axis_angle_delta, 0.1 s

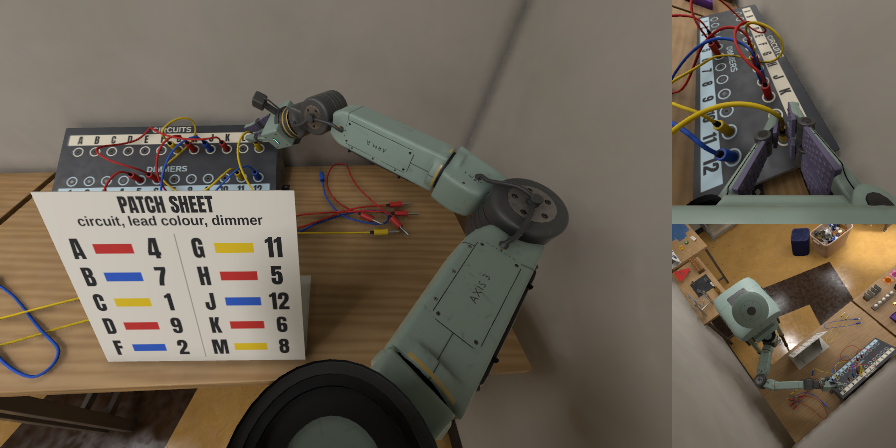R 847 184 992, 51 74 -44, 85 -34 41, 9. Base. Head -2 47. Camera 234 -3 1312, 68 -2 -73, -3 -100 0

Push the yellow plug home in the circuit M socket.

position: 0.1 -0.1 -0.1; rotation: -0.49 0.86 -0.13 1.3
base: 0.0 0.0 0.0
